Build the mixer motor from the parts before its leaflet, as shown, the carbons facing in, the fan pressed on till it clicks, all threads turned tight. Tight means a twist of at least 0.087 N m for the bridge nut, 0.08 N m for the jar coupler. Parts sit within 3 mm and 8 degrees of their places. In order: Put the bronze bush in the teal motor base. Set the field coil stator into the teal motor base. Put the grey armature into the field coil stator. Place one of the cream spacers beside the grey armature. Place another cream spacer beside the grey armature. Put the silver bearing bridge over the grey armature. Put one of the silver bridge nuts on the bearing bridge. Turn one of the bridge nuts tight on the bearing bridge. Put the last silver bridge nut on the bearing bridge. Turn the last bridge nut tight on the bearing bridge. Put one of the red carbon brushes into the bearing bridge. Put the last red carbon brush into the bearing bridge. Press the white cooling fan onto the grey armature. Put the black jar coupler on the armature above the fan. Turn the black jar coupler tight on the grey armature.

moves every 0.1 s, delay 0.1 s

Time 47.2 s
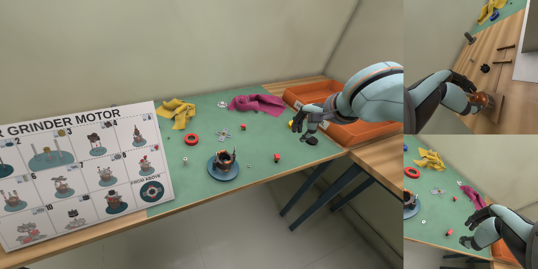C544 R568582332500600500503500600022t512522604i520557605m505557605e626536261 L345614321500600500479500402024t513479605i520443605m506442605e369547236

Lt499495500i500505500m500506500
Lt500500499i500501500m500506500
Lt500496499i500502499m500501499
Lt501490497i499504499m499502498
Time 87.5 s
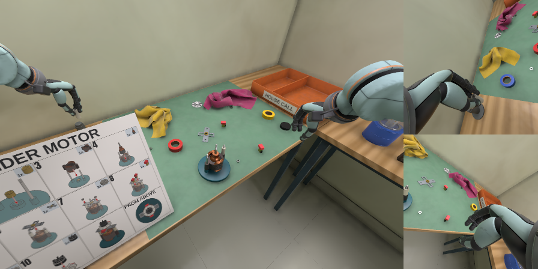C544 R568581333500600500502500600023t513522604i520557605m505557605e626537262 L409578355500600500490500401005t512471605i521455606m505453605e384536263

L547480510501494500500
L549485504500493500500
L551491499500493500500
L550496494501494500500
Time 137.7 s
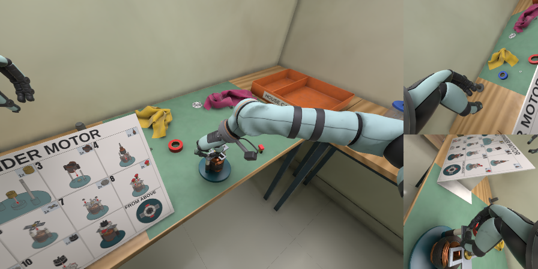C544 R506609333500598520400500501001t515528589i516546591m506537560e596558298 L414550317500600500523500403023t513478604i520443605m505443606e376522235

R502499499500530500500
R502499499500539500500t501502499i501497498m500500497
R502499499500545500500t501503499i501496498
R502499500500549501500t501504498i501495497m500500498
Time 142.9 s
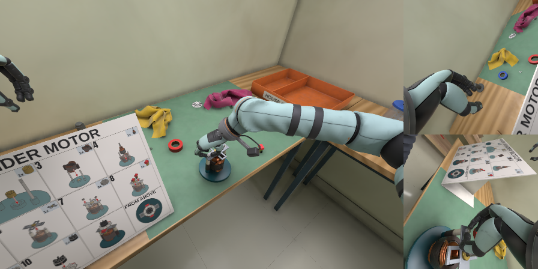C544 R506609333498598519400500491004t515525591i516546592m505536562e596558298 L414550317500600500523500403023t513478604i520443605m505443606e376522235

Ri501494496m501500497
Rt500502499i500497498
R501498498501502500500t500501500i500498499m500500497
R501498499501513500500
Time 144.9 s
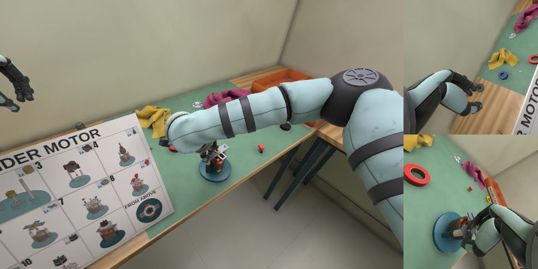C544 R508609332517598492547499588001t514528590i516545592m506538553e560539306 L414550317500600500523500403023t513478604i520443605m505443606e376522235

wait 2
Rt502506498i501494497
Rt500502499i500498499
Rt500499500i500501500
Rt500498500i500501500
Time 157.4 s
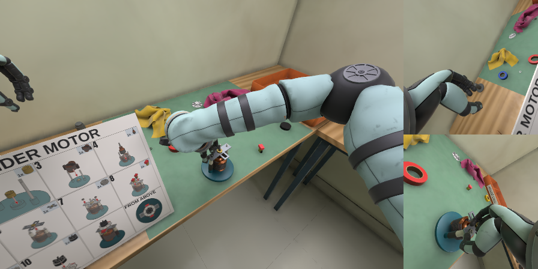C544 R509609332517598491548500588010t514524591i514557592m505536561e559538306 L414550317500600500523500403023t513478604i520443605m505443606e376522235

R501497499500492500500i500498500
R501494499500478500500
R502493499500467500500
R502494499500461500500
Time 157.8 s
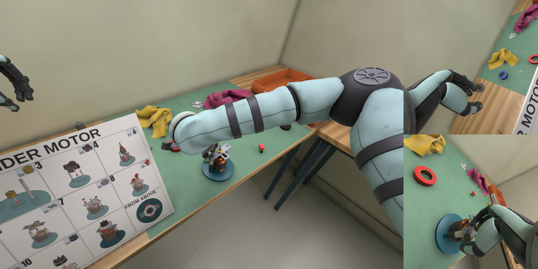C544 R509607332519598495527500596010t514523591i514555592m505537562e564539306 L414550317500600500523500403023t513478604i520443605m505443606e376522235

R502496499500458501500
R502497500500455501500
R502498500500452500500
R502498499500450500500
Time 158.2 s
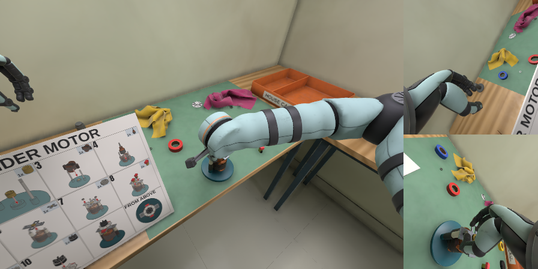C544 R509606333519598507462500592010t514523591i514555592m505537562e581548304 L414550317500600500523500403023t513478604i520443605m505443606e376522235

R502499499500451501500
R502500499500452501500
R501500499500453501500
R501501499499456502500
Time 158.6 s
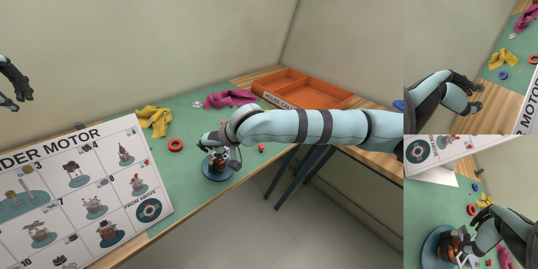C544 R509606333510598519409501541010t514523591i514555592m505537562e596553298 L414550317500600500523500403023t513478604i520443605m505443606e375522235

R501502500499460502500
R501504499499463501500
R500504499499473501500
R500501499500487501500
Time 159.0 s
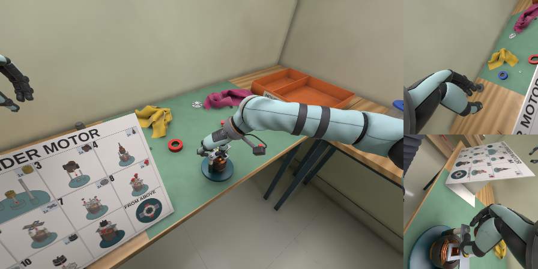C544 R509608333496598519402500480010t514523591i514555592m505537562e597559297 L414550317500600500523500403023t513478604i520443605m505443606e376522235

hold
hold
R500499498500500500500
R500499498500499500500
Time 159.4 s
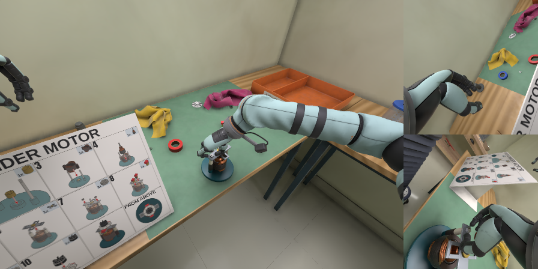C544 R509608333495598520403500477010t514523591i514555592m505537562e597560297 L414550316500600500523500403023t513478604i520443605m505443606e376522235

hold
hold
Rt501505500i501495500
hold
Ri500495500
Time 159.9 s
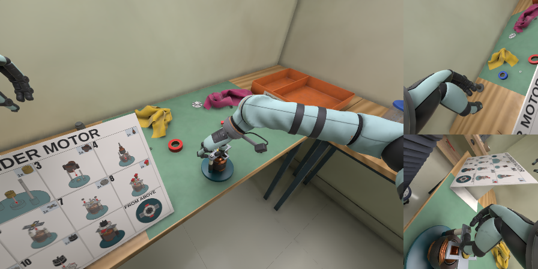C544 R509609333495598519403500476009t514524591i515554592m505537562e597560297 L414550317500600500523500403023t513478604i520443605m505443606e376522235

Rt500502500i500495500
Rt500497500i501495500
Ri501495500
Rt500499499i500499499
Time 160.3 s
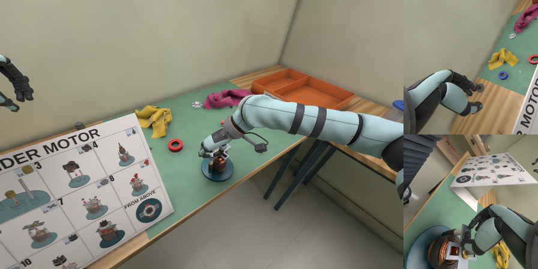C544 R509608333495598519403500476003t515527591i515548592m505537562e597560297 L414550317500600500523500403023t513478604i520443605m505443606e376522235

Rt500504498i500497497m500500499
Rt501507497i501495496m500500497
Rt500507497i501494496
Rt501507498i502492497m500500497
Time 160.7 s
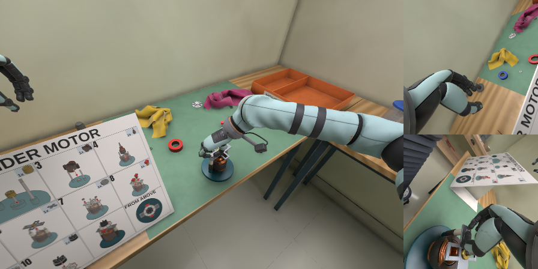C544 R509609333495598519403500476001t515528589i516547591m505537561e597560297 L414550317500600500523500403023t513478604i520443605m505443606e376522235

R501499499m500500497
Rt500503499i501494497
R501500498t500504498m500500497
Rt501505498i500493496
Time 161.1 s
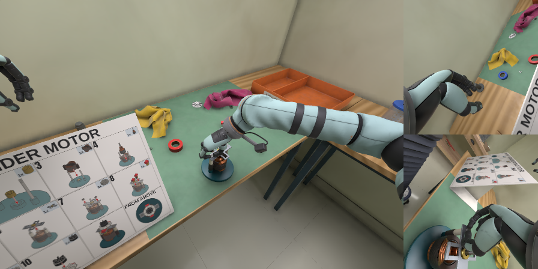C544 R509608333495598519403500476001t515528590i517546592m505537557e597560297 L414550317500600500523500403023t513478604i520443605m505443606e376522235

Rt501506498i501493496m500500498
R502500500500507500500m500500498
R502500500500521500500t501507497i500492495m500500498
R502500499500532500500
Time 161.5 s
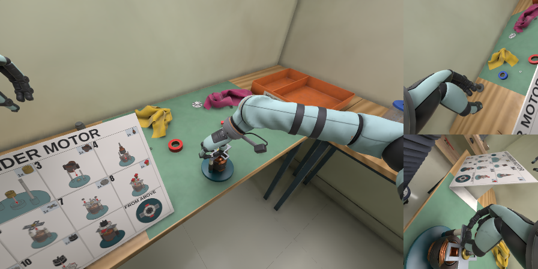C544 R509609333496598519402500481001t515528590i517546592m506537555e597559297 L414550317500600500523500403023t513478604i520443605m505443606e376522235

R502500499500538500500
R502500500500542500500
R502500500500545500500
R502500499501547500500
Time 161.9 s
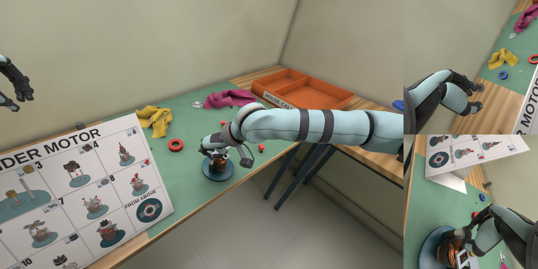C544 R510609333509598517410501544001t515528590i515547591m506537554e596553298 L414550317500600500523500403023t513478604i520443605m505443606e376522235

R502500500501548500500
R502500500501548501500
R502500499501548500500
R501500499500546500500
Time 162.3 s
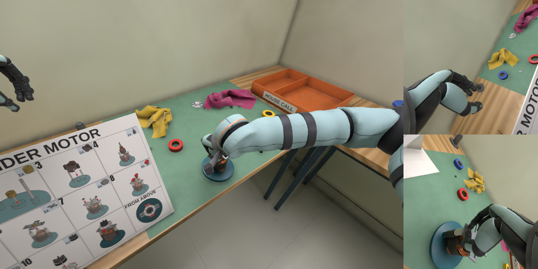C544 R510609333518598507462500593001t515528589i516547591m506537554e583550304 L414550317500600500523500403023t513478604i520443605m505443606e376522235

R501499498500544500500
R501499498501540499500
R501499498501536499500
R500499498500527499500
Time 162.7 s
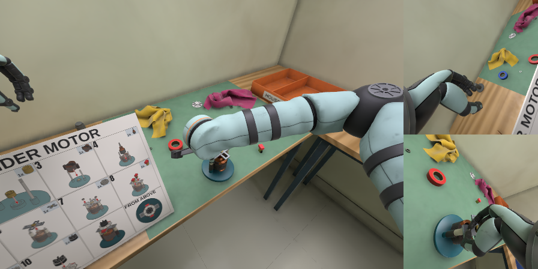C544 R511609333519598496519500598001t515528590i516546591m506537554e570544306 L414550317500600500523500403023t513478604i520443605m505443606e376522235

R500499499500513499500
hold
hold
hold
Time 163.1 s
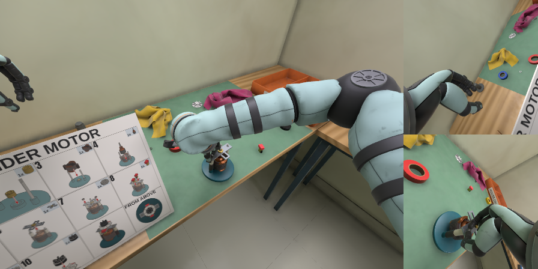C544 R511609332518598492542500591001t515528590i516546591m506537554e563540306 L414550317500600500523500403023t513478604i520443605m505443606e376522235

Rt501504499i501496498
Rt501500500i500499500
Rt500499500i500501500
Rt500498500i500502500
Rt500497500i500503500
Rt500497500i500503500
Rt500496500i499508500m500500503
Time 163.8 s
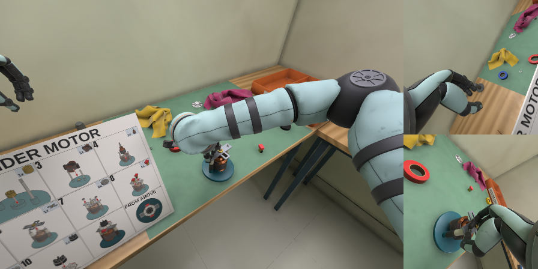C544 R511609332518598492542500591004t515526590i516548591m506537554e563540306 L414550317500600500523500403023t513478604i520443605m505443606e376522235

Rt499498500i498509500m500500505
Rt500500501i498508501m500499506
Ri499505501m500500505
Ri499503501m500500504
